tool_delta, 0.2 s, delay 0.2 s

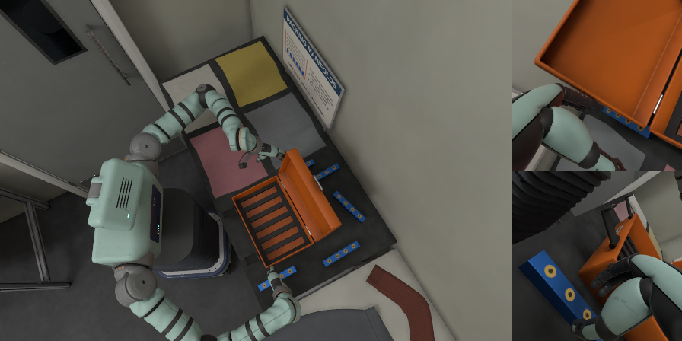R -9 1269 5, 15 98 9, -47 -1 88, 42, tips 13 12 104, 18 67 105, 3 66 105. L -23 1124 436, 0 100 0, -100 0 -6, 81, tips 13 10 103, 18 -89 104, 3 -89 105. Base. Camera 1319, -7 94 33, 100 7 0

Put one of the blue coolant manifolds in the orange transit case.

R503501520501500500499t500501500i500499500m499500500 L500500500500500500500 B500500500
